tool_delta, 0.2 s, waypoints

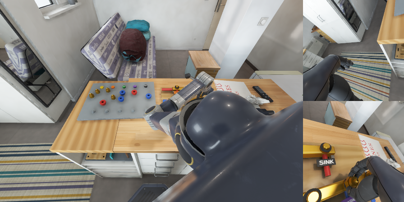R 328 563 549, 0 100 0, 69 0 72, 21, tips 14 30 124, 24 65 125, 6 67 125, -10 42 56, -22 42 51. L -508 484 -36, 0 100 0, 71 0 -71, 96, tips 15 12 123, 21 -106 124, 4 -106 125, -13 -107 122, -28 -104 102. Base. Head -45 48. Camera 1549, 0 74 67, 100 0 0

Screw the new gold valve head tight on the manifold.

R499501500500500539485t504531487i498486495m500484494r500500500l501499500 L500500500 B500500500
